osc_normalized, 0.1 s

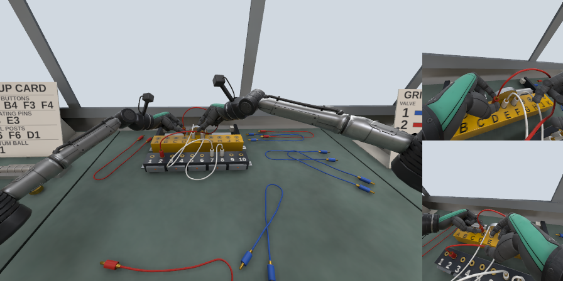R 678 13 150, 0 69 -72, 100 0 0, 14, tips 15 26 124, 15 67 126, 7 43 74, -10 40 66, -22 39 60. L 741 90 100, 3 -77 -63, -100 0 -5, 4, tips 15 -33 124, 16 -58 126, 7 -45 64, -10 -43 57, -22 -41 52. Base. Camera 191 -4 429, 81 -4 -58, -4 -100 1

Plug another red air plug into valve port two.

[0.000, 0.000, 0.000, 0.000, 0.000, 0.000, 0.69, 0.000, 0.000, 0.000, 0.000, 0.000, 0.000, 0.000, 0.000, 0.000, 0.000, 0.000, 0.000, 0.000, 0.000, 0.000, 0.003, -0.001, -0.016, 0.000, 0.000, 0.000, 1.00, 0.000, 0.000, 0.000, 0.000, 0.000, 0.000, 0.000, 0.000, 0.000, 0.000, 0.000, 0.000, 0.000, 0.000, 0.000, 0.000, 0.000, 0.000]
